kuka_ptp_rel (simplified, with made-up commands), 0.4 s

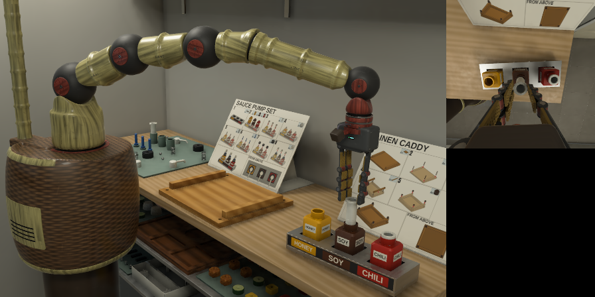R joints 78 65 7 33 0 75 -65, 207 -824 196, 0 0 -100, -22 -98 0, 33. Torso joints 342. Base. Camera -969 -1260 664, 78 56 -28, 58 -82 0

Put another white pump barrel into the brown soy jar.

PTP_REL {A1 -0.03, A2 -0.12, A3 0.24, A4 0.34, A5 0.04, A6 -0.52, A7 -13.68}
GRIP(27.6)
